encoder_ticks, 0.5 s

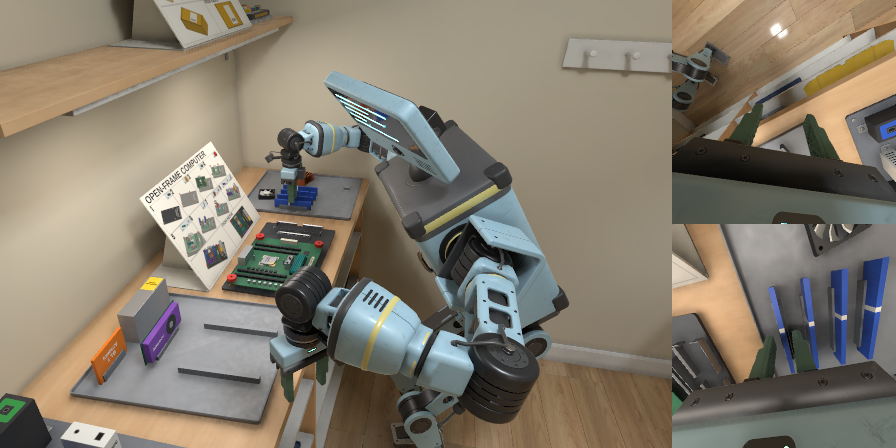R joints 114 83 -75 108 -90 96 -138, 439 -477 52, 0 -1 -100, -30 -95 0, 24. L joints 143 74 -97 109 -81 99 -27, 459 411 112, 1 0 -100, 89 46 1, 58. Torso joints 317. Base. Camera 492 1002 786, -12 -86 -50, -99 13 2
3346,2990,1193,3278,1030,3141,484,24,3669,2887,942,3289,1123,3174,1743,58,317,0,0,2048

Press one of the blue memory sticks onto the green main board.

3327,2991,1184,3279,1019,3115,483,24,3669,2887,942,3289,1123,3174,1743,58,317,0,0,2048
